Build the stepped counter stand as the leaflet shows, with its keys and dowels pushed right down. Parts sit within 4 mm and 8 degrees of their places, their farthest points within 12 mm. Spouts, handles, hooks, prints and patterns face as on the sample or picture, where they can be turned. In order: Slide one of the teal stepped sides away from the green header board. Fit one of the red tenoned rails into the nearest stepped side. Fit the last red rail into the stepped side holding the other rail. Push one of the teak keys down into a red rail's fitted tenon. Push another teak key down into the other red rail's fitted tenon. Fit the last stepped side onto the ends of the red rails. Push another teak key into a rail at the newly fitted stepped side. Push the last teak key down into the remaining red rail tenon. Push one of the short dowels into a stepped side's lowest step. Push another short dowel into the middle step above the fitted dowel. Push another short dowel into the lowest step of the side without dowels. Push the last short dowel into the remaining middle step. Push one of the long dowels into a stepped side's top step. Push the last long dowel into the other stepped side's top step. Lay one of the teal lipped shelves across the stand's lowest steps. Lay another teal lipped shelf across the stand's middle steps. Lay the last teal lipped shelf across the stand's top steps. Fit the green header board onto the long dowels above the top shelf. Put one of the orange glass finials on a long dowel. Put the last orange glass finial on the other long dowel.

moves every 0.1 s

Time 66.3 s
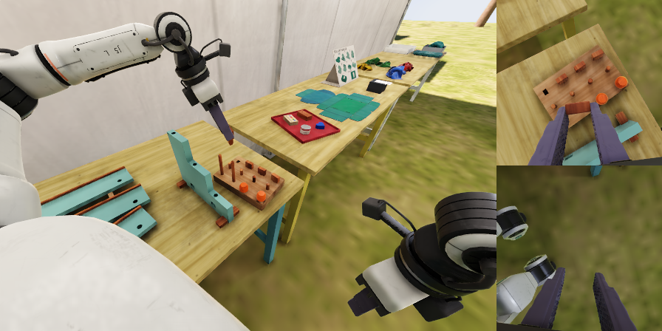C541 R556611268500600500596500528041e614534222 L486575366532594514541500409031e401526319 E534541

B495500504
B488500509
B478500516
B469499524
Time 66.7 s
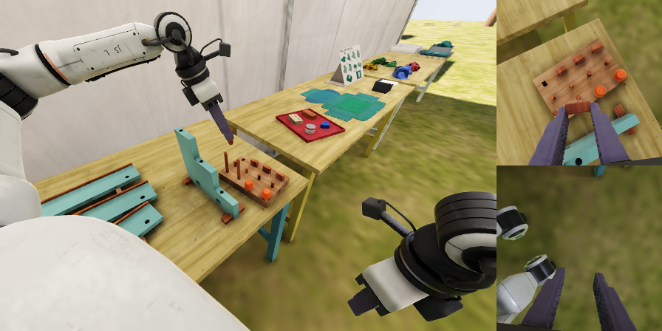C541 R556611268500600499596500528041e614534222 L486575366531594514541500409031e401526318 E534541

L498499499 B462499530
B455499536
R499500500 B448498541
B442497545
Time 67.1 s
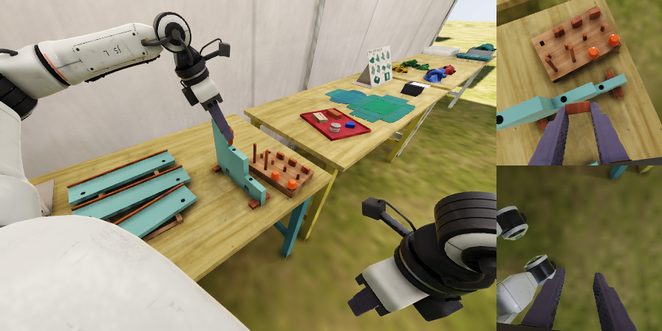C541 R556611268500600499596500528041e614534222 L486575366532594514541500409031e401526318 E534541

B438497548
B435497551
L499500500 B433497553
B432497554
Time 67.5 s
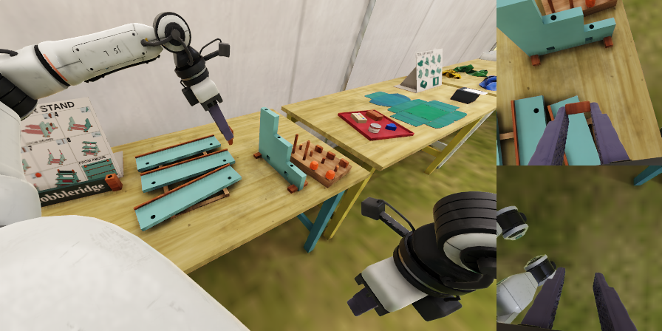C541 R556611268500600499596500528041e614534222 L486575366532594514541500409031e401527318 E534541

B432496554
B433496553
L501500499500500501500 B435497551
B439498548
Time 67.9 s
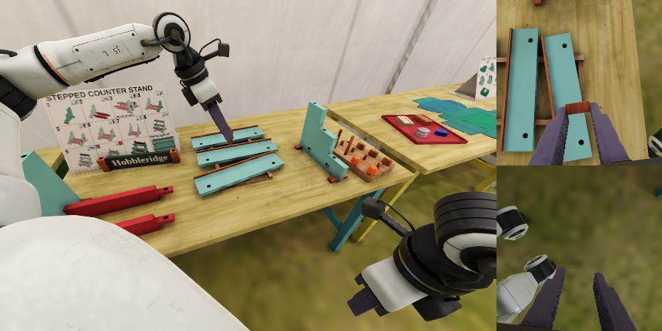C541 R556611268501600499596500528041e614534223 L486575366532594514541500409031e401527319 E534541

B443498545
R501500501 B449498540
B455498535
B463499530
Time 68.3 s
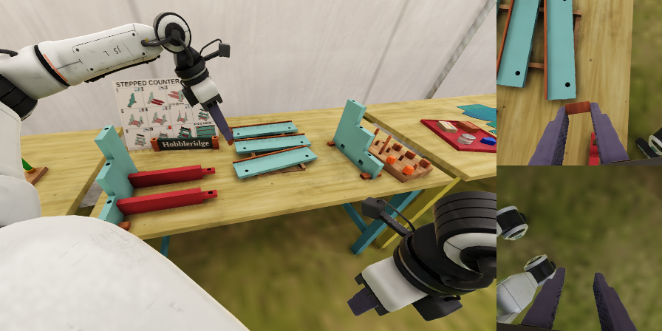C541 R556611269501600500596499528041e614534223 L486575366532594515541500409031e401527319 E534541

L502501501 B471499524
B479500517
R501501500 L502501501 B487500509
B497500505
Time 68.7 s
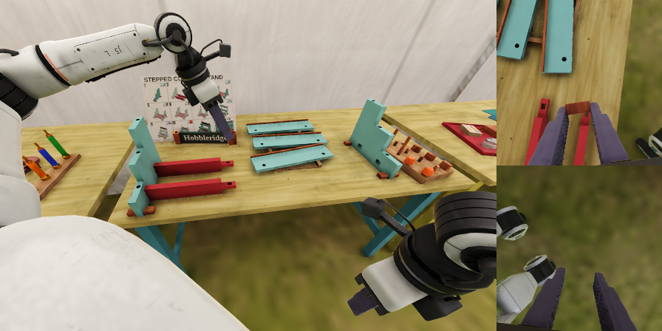C541 R556611269501600500596499528041e614534223 L486575366531594515541500409031e401526319 E534541

L501500501 B506500513
B515500530
L499501501 B522501547
L498501501 B527502558
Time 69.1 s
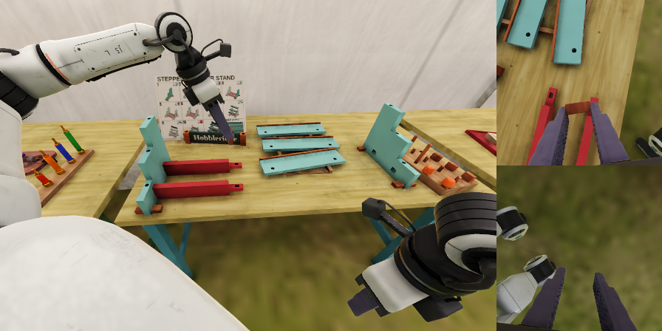C541 R556611269500600500596500528041e614534222 L486575366531594515541501409031e401526319 E534541

R499500501 B529502562
B527501558
B523501548
B515501533
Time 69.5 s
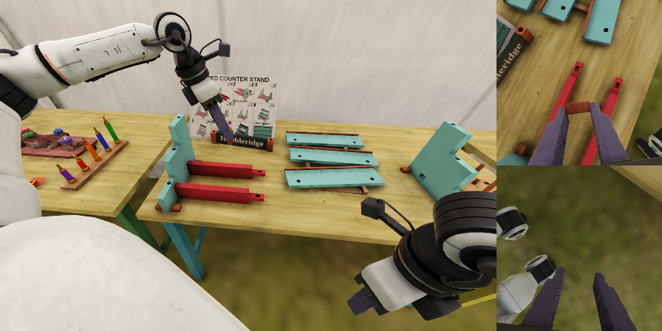C541 R556611268500600499596500528041e614534222 L486575366531594514541500409031e401526319 E534541

B506500515
R501499498 L501499499
R501499498
hold
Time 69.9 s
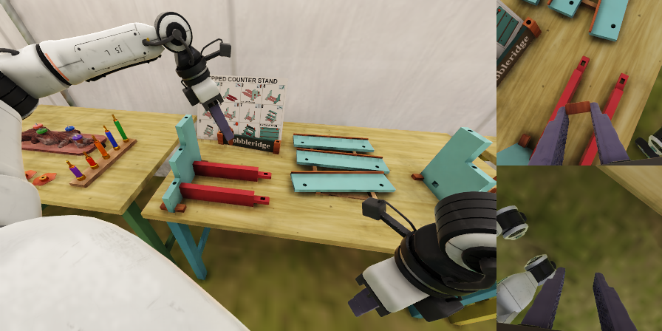C541 R556611268500600500596500528041e614534222 L486575366531594514541500409031e401526319 E534541

hold
hold
hold
L489500499
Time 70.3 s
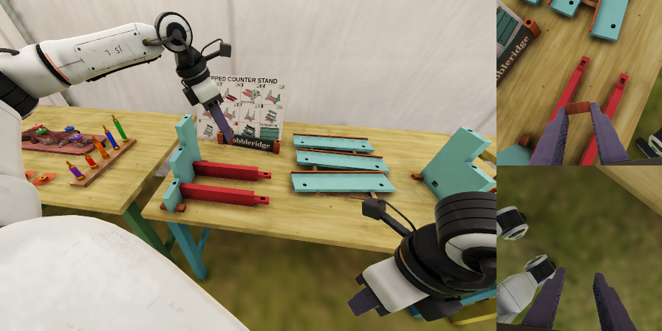C541 R556610268500600500596500528041e614534222 L486575366531594514541500409031e401526319 E534541

L475500499500501500500
L461500501500503500500
L453501503500504500500
L450501506500505500500
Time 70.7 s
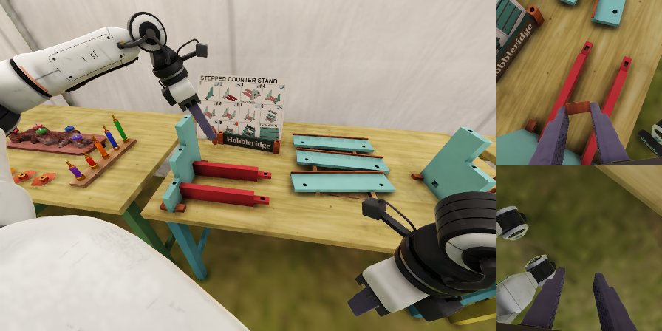C541 R556611268500600500596500528041e614534222 L471575366532594514538500407031e392533313 E534541

L448501507500507501500
L448501507500508501500
L449502507499508501500
L451507508499510501500
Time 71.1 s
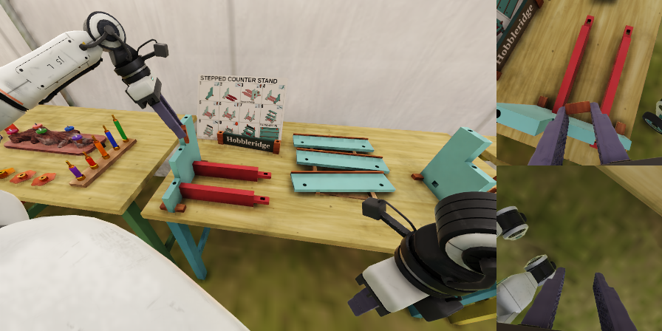C541 R556611268500600500596500528041e614534222 L448575370534594509527500404031e386540306 E534541

L454515511500511501500
L462525517501511501500
L472534522500512501500
L484540526500512501500
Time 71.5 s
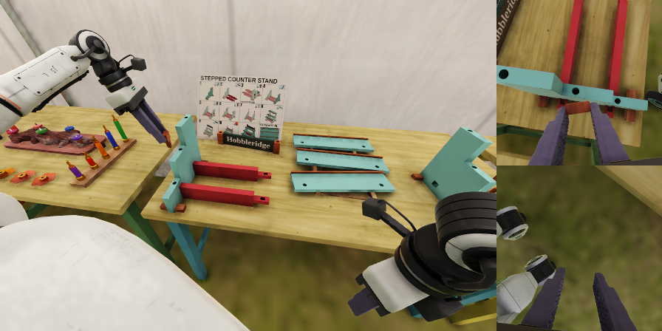C541 R556610268500600500596500528041e614534222 L431586377534594503510499400031e386540306 E534541

L492544527501512501500
L500545525502512500500e522489522
L505544522501512500500
L508535516501510500500
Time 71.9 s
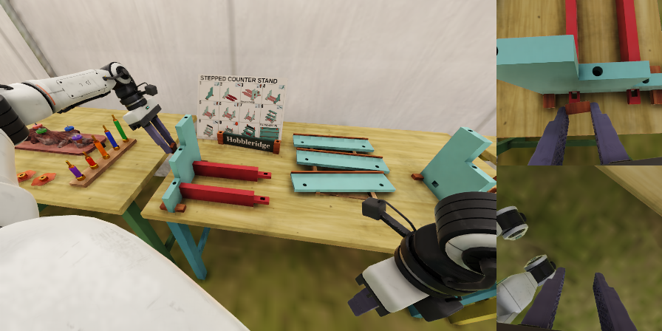C541 R556610268501600500596500528041e614534222 L430605388535594496491499400031e396536316 E534541

L509526508501508501500
L506513503
L503503501501501500500
L501500500
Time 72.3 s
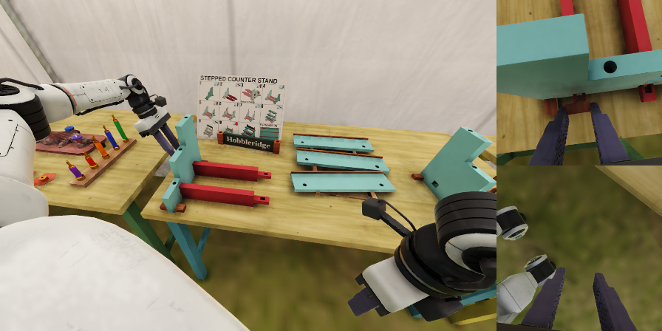C541 R556610268500600500596500528041e614534222 L433612390533594495484500401031e400536320 E534541

hold
L502500500
L508502499
L513506497500501500500
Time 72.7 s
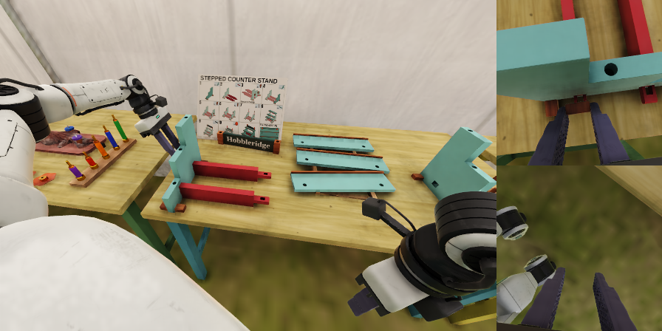C541 R556610268500600500596500528041e614534222 L434612389534594495484501401031e400536320 E534541

L510510498
L505512499
L501513500
L500513500
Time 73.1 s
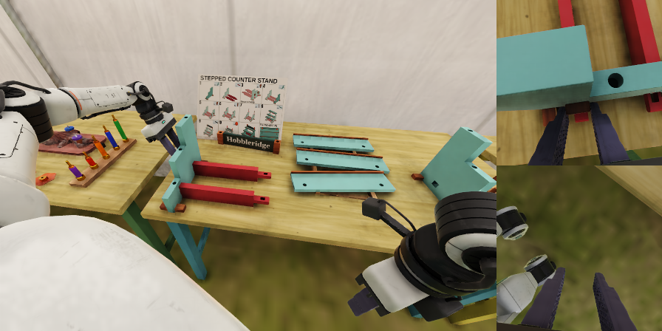C541 R556610268500600500596500528041e614534222 L437617389534594495483500401031e401537320 E534541

L499514500
L499518501
L498520501
L497518500
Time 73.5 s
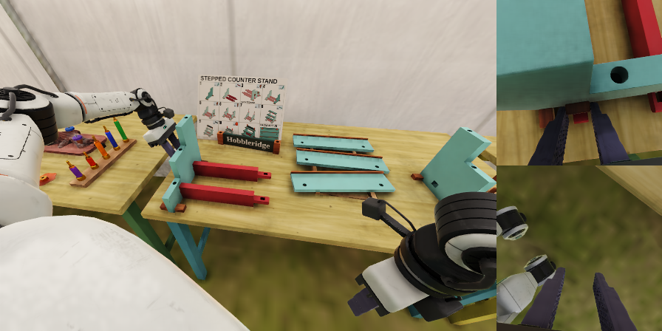C541 R556611269500600500596500528041e614534223 L437622389534594495483500401031e402539321 E534541

L497513500
hold
hold
L499504500
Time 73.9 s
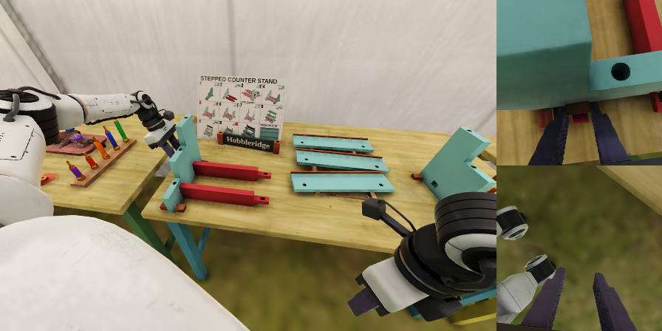C541 R556611269500600500596500528041e614534223 L437623389535594495483501401031e402539322 E534541

L500500501500500502513
L500499501500500501500
hold
hold
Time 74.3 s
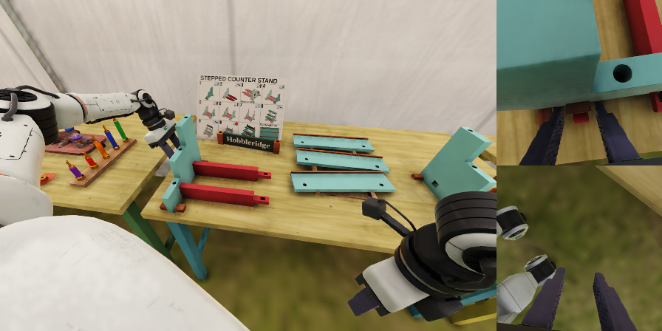C541 R556610268500600500596500528041e614534222 L437623389534594495483500401044e402539321 E534541

hold
hold
L496489500
L493478501
L490466501500498500500
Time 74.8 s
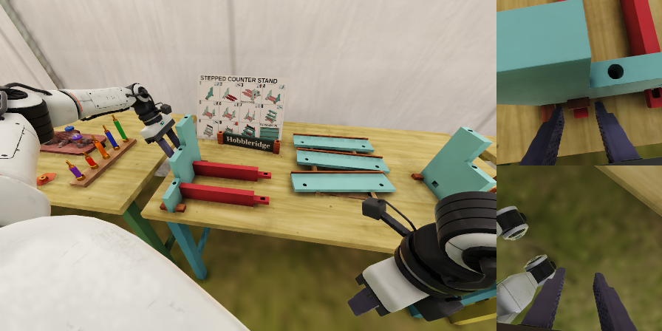C541 R556610268500600500596500528041e614534222 L435616389534594495484501401044e401538320 E534541

L488458501500497500503
L489453500499494500500
L492451498499491500500
L498451496500489500500
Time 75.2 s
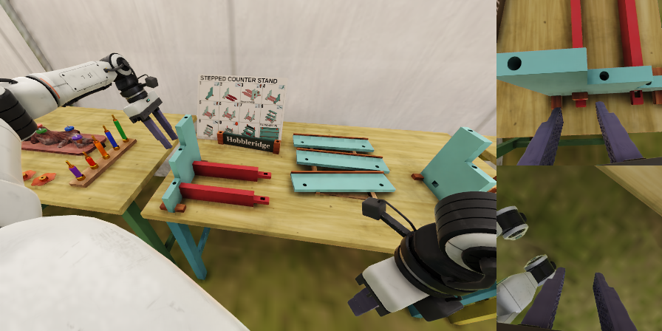C541 R556610268500600500596500528041e614534222 L431595389534594499495501400047e396535316 E534541

L503451493500487500500
L511453492499486500500
L518456491499487500500
L528463492500487500500
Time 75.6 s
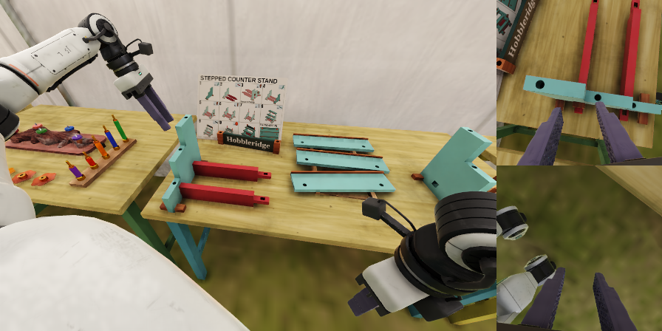C541 R556610268500600499596500528041e614534222 L436575385534594506515501401047e392534313 E534541

L538471494500487500500
L545482497499489500500
L549491500499491500500e513486509
L550496499500492500500
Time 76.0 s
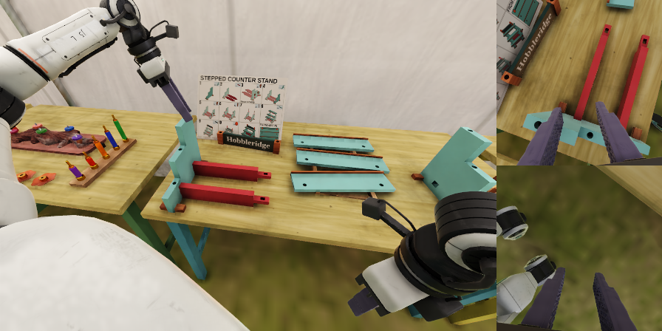C541 R556610268500600500596500528041e614534222 L456568384532594511531501405047e396529316 E534541

L548495498500494499500
L538496497500496499500
L526496497500497499500
L513498498
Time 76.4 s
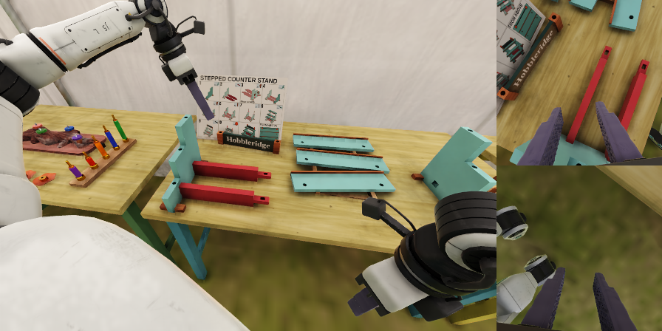C541 R556610268500600500596500528041e614534222 L471566382531594513537501407047e402525319 E534541

hold
hold
hold
hold
B500500499
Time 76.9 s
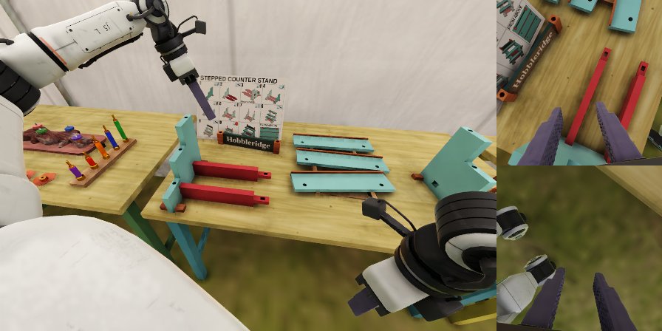C541 R556610268500600500596500528041e614534222 L471566382532594513537500407047e402525320 E534541

B501500489
B503500472
L502500500 B504500455
L503500501 B505500445
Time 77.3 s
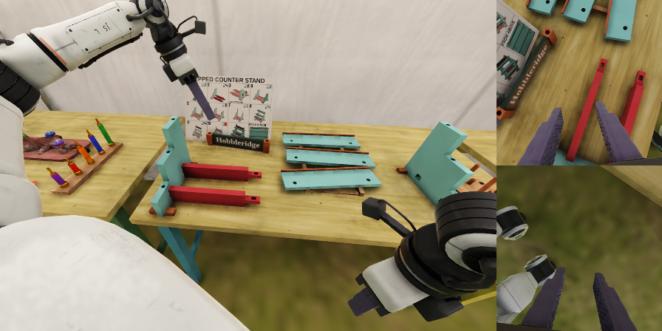C541 R556610268501600500596500528041e614534222 L471566382532594513537500407047e403525320 E534541

R501500499 L502499500 B506500443
B505500451
L500500500 B503500465
L498500500 B502500484
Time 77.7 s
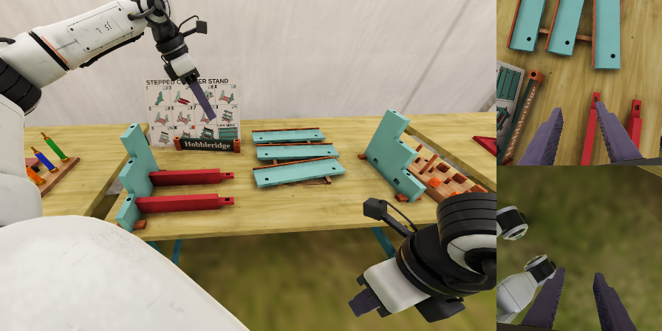C541 R556611268500600500596500528041e614534222 L472566382532594513537500407047e403525320 E534541

B505500493
R499500501 L498501500 B512499490
B522499479
L503500501 B533499468
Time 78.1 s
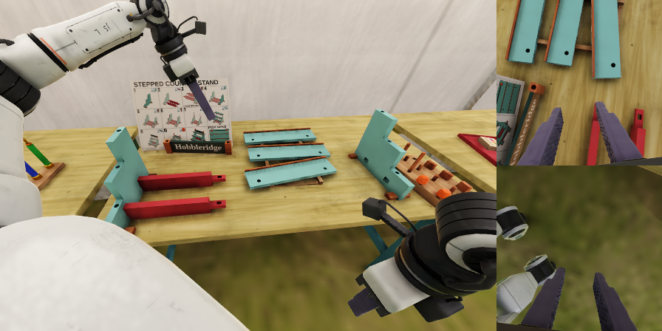C541 R556610268501600500596499528041e615534222 L472566382532594513537500407047e403525320 E534541

B542499460
B549498453
B555497446
B560497441
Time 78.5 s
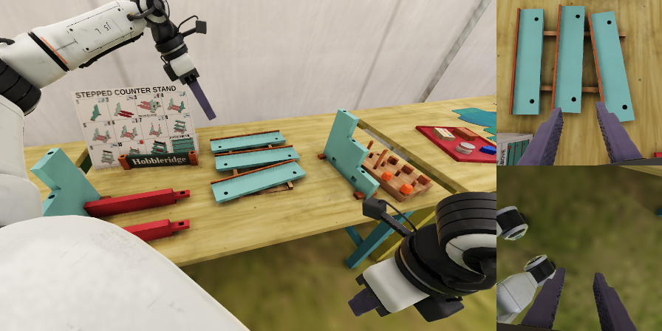C541 R556610268501600500596499528041e615534222 L472566382532594513537500407047e403525320 E534541

L502501501 B563496437
B566496434
R501500499 B568496433
B567496434
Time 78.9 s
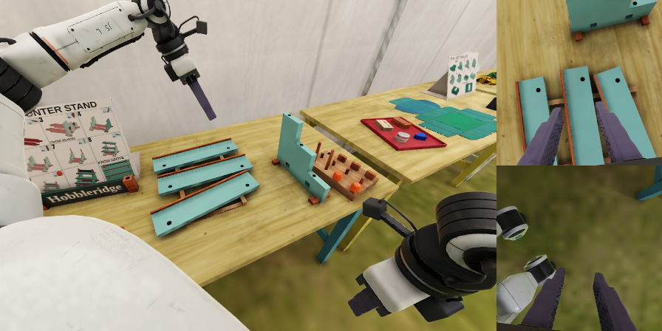C541 R556610268500600500596500528041e614534222 L472566383532594513536500407047e403525320 E534541

B565496436
B562496439
L500499499 B558497443
B552497449
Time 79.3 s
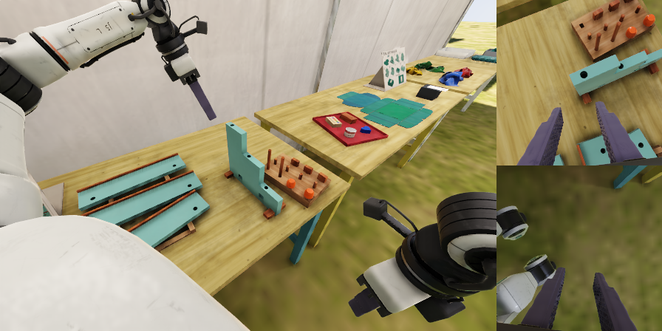C541 R556610268500600500596500528041e614534222 L472566382532594512537500407047e403525320 E534541

L499499499 B544498456
B536499464
B528499473
R499500500 L498499499 B519500482
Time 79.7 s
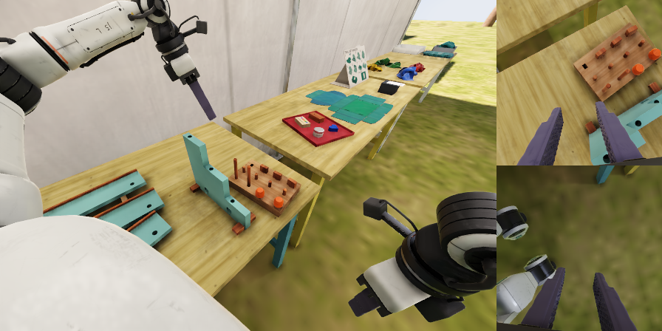C541 R556610268500600499596500528041e614534222 L472566382532594513537500407047e403525320 E534541

R499500500 L498499499 B509500491
hold
hold
hold
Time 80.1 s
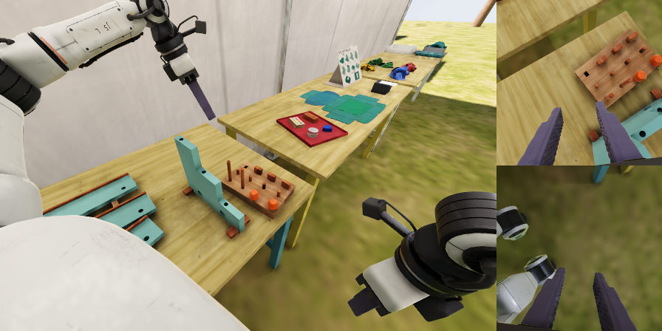C541 R556610268500600500596500528041e614534222 L471566382532594513537500407047e403525320 E534541

hold
hold
hold
L506507499500498500500
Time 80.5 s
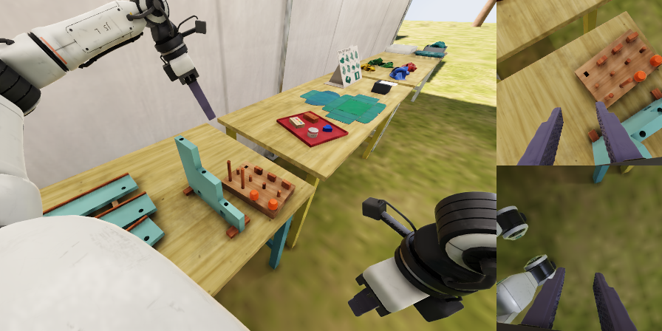C541 R556611268500600500596500528041e614534222 L471566382532594513537500407047e403525320 E534541

L514516498500495500500
L522525498500492500500
L527531497500489500500
L530534496500488500500
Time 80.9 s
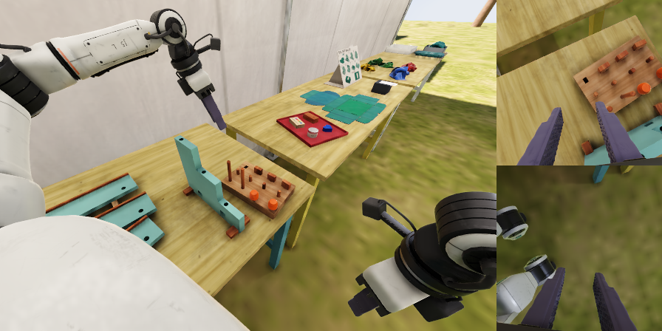C541 R556610268500600500596500528041e614534222 L480576381530594516547500412047e404526321 E534541

L530535496500489500500
L530535496500489499500
L530535496501488499500e518498510
L530535495501488500500
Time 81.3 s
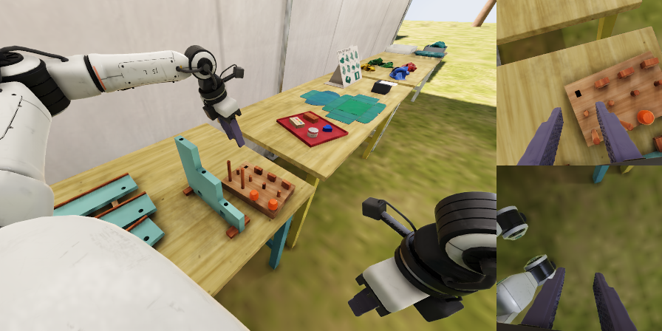C541 R556610268501600500596500528041e614534222 L493592379527594522562500422047e411526325 E534541

L531534495500488500500
L530535496500488499500
L527533497500489499500
L522525497500492499500
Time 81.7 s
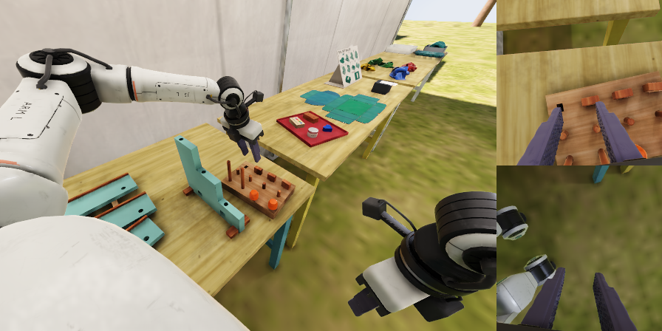C541 R556610268501600500596500528041e614534222 L506607377522594526575500434047e424527331 E534541

L515517498500494500500
L507509498
hold
L500500500
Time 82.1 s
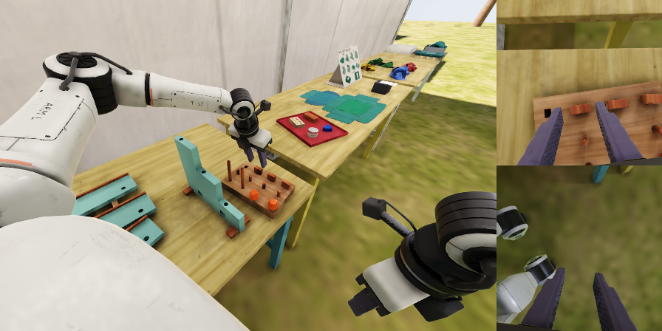C541 R556610268500600500596500528041e614534222 L511611376521594527578500438047e429528332 E534541

hold
L500501500e499496500
L500507500
L499514499
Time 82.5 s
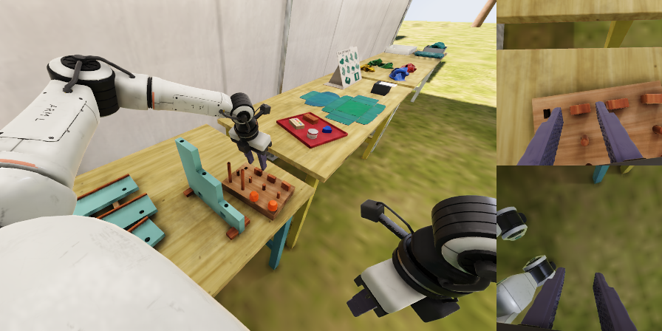C541 R556612268500600500596500528041e614534222 L511615376521594527578500438047e429529333 E534541

L499521499
L500523499
L500520500
L500515500
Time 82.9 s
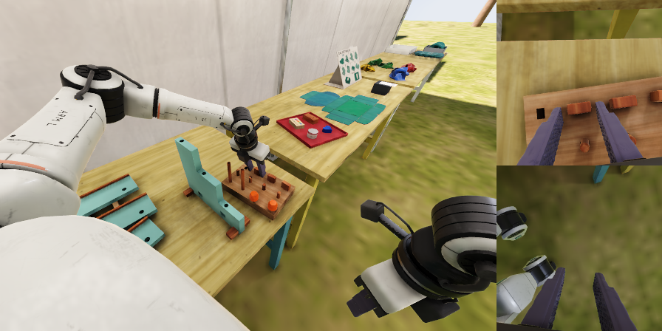C541 R556612268500600500596500528041e614535222 L510624376521594527578500438047e430533333 E534541

L501508500
hold
L500499500
L499499500500500500460
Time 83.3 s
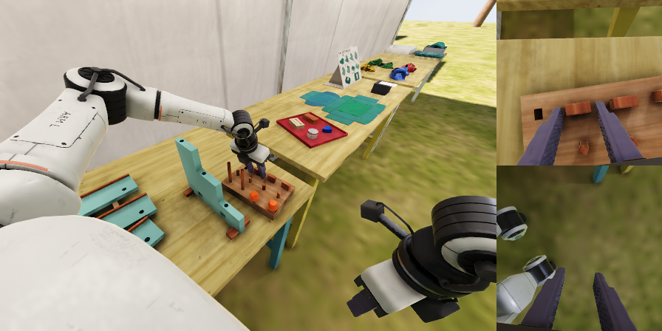C541 R556612268500600500596500528041e614535222 L510625376521594527578500438047e431534334 E534541

L500500500500500500460
L500500500500500500460
hold
L500500500500500500463
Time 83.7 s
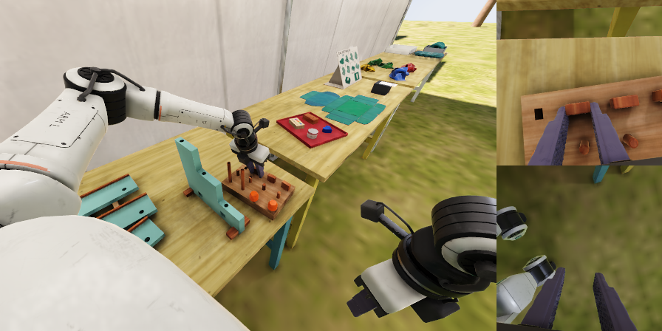C541 R556612268500600500596500528041e614535222 L510625376521594527578500438031e431534334 E534541

hold
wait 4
L500489500
L500477499
L499470495500503500500
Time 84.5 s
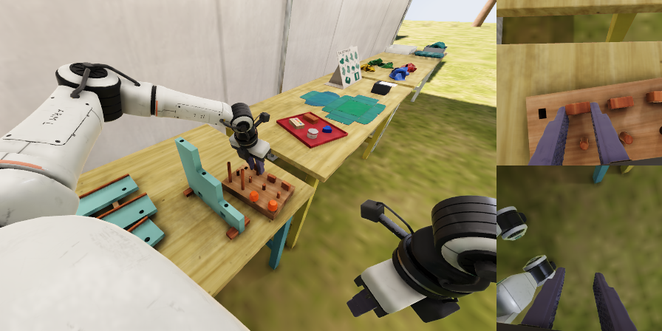C541 R556612268500600500596500528041e614535222 L510619375521594527578500437031e430532333 E534541

L498468489500506500500
L495465479500510500500e481486492
L493463469500514500500e475486489
L489465462500516500500e472491487
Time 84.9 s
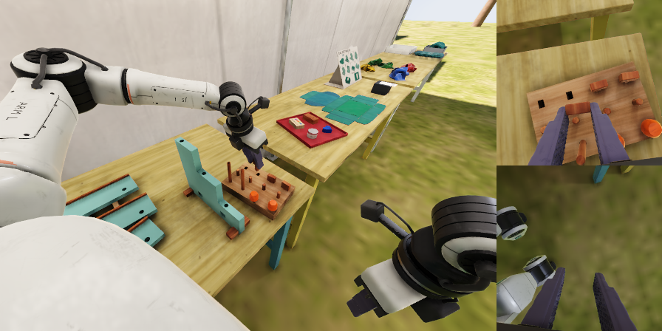C541 R556612268500600500596500528041e614535222 L508603365526594524566501425031e421527330 E534541

L486468459499517500500
L482472458499517501500
L477477457499517501500
L472482458499517500500
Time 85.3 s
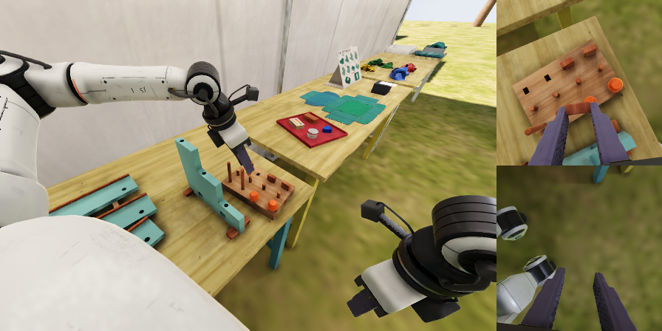C541 R556612268500600500596500528041e614535222 L499592347531594517545501411031e406527323 E534541

L468485459499517500500
L466488460499516501500
L467490462499514501500
L473492470499510501500
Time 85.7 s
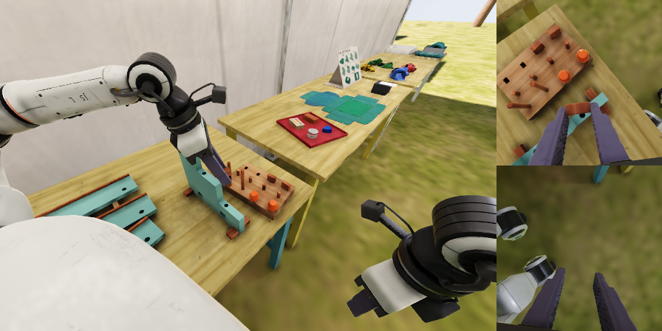C541 R556612268500600500596500528041e614535222 L484586331534594510524501403031e390536311 E534541

L480494479499506501500
L490498489
L497500497
hold
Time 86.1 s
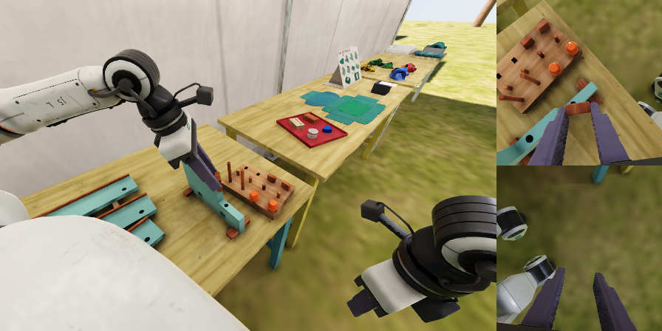C541 R556612268500600500596500528041e614535222 L480585327533594508521501402031e386540306 E534541

L500500500
B499500501
B495500505
B487500512
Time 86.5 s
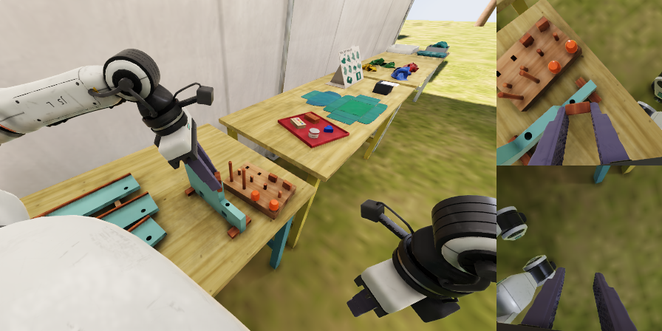C541 R556612268500600499596500528041e614534222 L480585326533594507521500402031e387539307 E534541

B478500521
B468499531
L498500499 B460498539
B453498546
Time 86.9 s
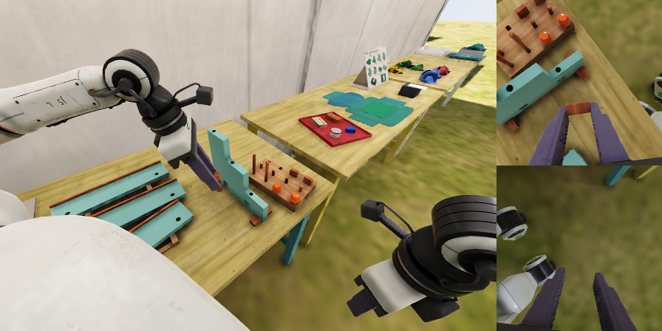C541 R556612268500600499596500528041e616534222 L480585326533594507521500402031e389540310 E534541

R499500500 B447498552
B442497557
B437496561
L500499499 B434496564
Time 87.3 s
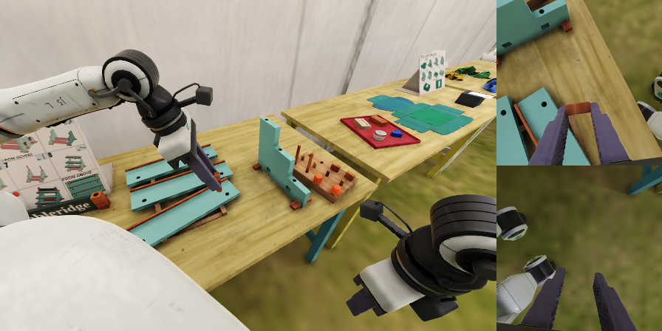C541 R556612268500600499596500528041e616535222 L480585326534594508521500402031e391540312 E534541

B432496567
B432496567
L500500500 B433496566
B435496564
